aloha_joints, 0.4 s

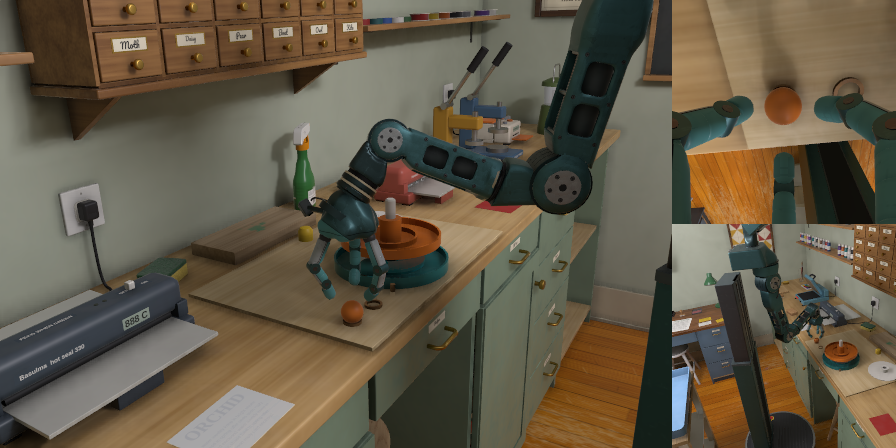R joints -45 5 106 17 -76 155, 331 293 75, 0 -1 -100, -32 -95 1, 55, tips 0 -36 153, 31 18 152, -31 18 153. Torso joints 826. Base. Camera -377 886 502, 74 -59 -33, -63 -77 -4
[-0.783, 0.091, 1.855, 0.294, -1.320, 2.703, 0.37, 0.000, -0.036, 0.153, 0.031, 0.018, 0.152, -0.031, 0.018, 0.153, 0.826, 0.000, 0.000, 0.000]

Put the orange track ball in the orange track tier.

[-0.783, 0.083, 1.843, 0.300, -1.297, 2.696, 0.37, 0.000, -0.036, 0.153, 0.030, 0.018, 0.152, -0.031, 0.018, 0.153, 0.825, 0.000, 0.000, 0.000]
